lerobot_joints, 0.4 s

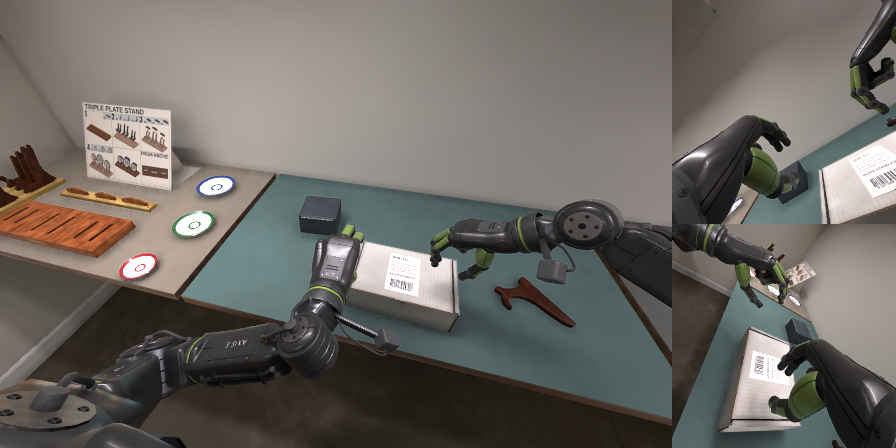R joints 77 45 -76 97 101 -53 -27, 502 -82 176, 4 16 -99, 30 94 16, 40, tips 15 19 124, 24 74 126, 6 74 126, -10 40 66, -22 39 59. L joints 24 31 -57 138 -40 -83 64, 457 110 196, 76 3 -64, -64 -6 -76, 40, tips 15 -19 124, 24 -75 126, 6 -74 125, -10 -40 66, -21 -39 60. Torso joints 464. Base. Camera 103 26 591, 71 24 -66, 32 -95 0
{"right_j1.pos": 77.2, "right_j2.pos": 44.7, "right_j3.pos": -75.8, "right_j4.pos": 97.2, "right_j5.pos": 100.8, "right_j6.pos": -53.4, "right_j7.pos": -26.5, "right_grip.pos": 42, "right_thumb_x.pos": 15.0, "right_thumb_y.pos": 19.1, "right_thumb_z.pos": 124.3, "right_index_x.pos": 23.8, "right_index_y.pos": 74.4, "right_index_z.pos": 125.6, "right_middle_x.pos": 6.1, "right_middle_y.pos": 73.8, "right_middle_z.pos": 125.8, "right_ring_x.pos": -9.8, "right_ring_y.pos": 40.3, "right_ring_z.pos": 66.0, "right_little_x.pos": -21.6, "right_little_y.pos": 39.1, "right_little_z.pos": 59.3, "left_j1.pos": 24.0, "left_j2.pos": 31.3, "left_j3.pos": -56.7, "left_j4.pos": 137.5, "left_j5.pos": -40.4, "left_j6.pos": -83.0, "left_j7.pos": 63.6, "left_grip.pos": 42, "left_thumb_x.pos": 14.8, "left_thumb_y.pos": -19.4, "left_thumb_z.pos": 124.1, "left_index_x.pos": 24.1, "left_index_y.pos": -74.7, "left_index_z.pos": 125.5, "left_middle_x.pos": 6.2, "left_middle_y.pos": -74.2, "left_middle_z.pos": 125.0, "left_ring_x.pos": -10.0, "left_ring_y.pos": -40.3, "left_ring_z.pos": 65.9, "left_little_x.pos": -21.5, "left_little_y.pos": -38.9, "left_little_z.pos": 59.7, "t1.pos": 464.4, "forward.pos": 0.0, "left.pos": 0.0, "turn_left.pos": 0.0}

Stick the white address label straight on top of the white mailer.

{"right_j1.pos": 79.2, "right_j2.pos": 48.3, "right_j3.pos": -74.6, "right_j4.pos": 96.7, "right_j5.pos": 105.7, "right_j6.pos": -56.7, "right_j7.pos": -30.3, "right_grip.pos": 42, "right_thumb_x.pos": 15.2, "right_thumb_y.pos": 19.4, "right_thumb_z.pos": 124.4, "right_index_x.pos": 23.8, "right_index_y.pos": 74.5, "right_index_z.pos": 125.5, "right_middle_x.pos": 6.1, "right_middle_y.pos": 73.9, "right_middle_z.pos": 125.7, "right_ring_x.pos": -9.9, "right_ring_y.pos": 40.3, "right_ring_z.pos": 66.8, "right_little_x.pos": -21.4, "right_little_y.pos": 39.2, "right_little_z.pos": 59.3, "left_j1.pos": 24.1, "left_j2.pos": 31.3, "left_j3.pos": -56.7, "left_j4.pos": 137.5, "left_j5.pos": -40.3, "left_j6.pos": -83.0, "left_j7.pos": 63.5, "left_grip.pos": 42, "left_thumb_x.pos": 15.0, "left_thumb_y.pos": -19.3, "left_thumb_z.pos": 124.2, "left_index_x.pos": 24.1, "left_index_y.pos": -74.8, "left_index_z.pos": 125.5, "left_middle_x.pos": 6.1, "left_middle_y.pos": -74.2, "left_middle_z.pos": 124.9, "left_ring_x.pos": -10.0, "left_ring_y.pos": -40.3, "left_ring_z.pos": 65.6, "left_little_x.pos": -20.8, "left_little_y.pos": -39.0, "left_little_z.pos": 59.0, "t1.pos": 464.0, "forward.pos": 0.0, "left.pos": -0.1, "turn_left.pos": 0.0}
